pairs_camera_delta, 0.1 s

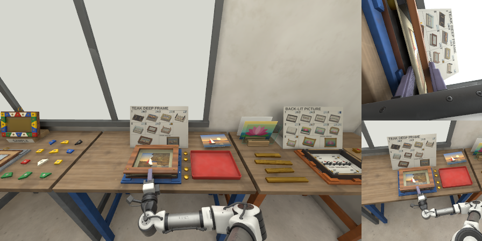R -160 283 676, -16 -50 85, -1 -86 -51, 29. Base. Camera 628, 0 -86 -51

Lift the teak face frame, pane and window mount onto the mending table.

position x=+0 y=-16 z=-9 rotation rx=+2.0 ry=+0.0 rz=+0.0 grip=-12 | base forward=+0 left=+0 turn_left=+0.0
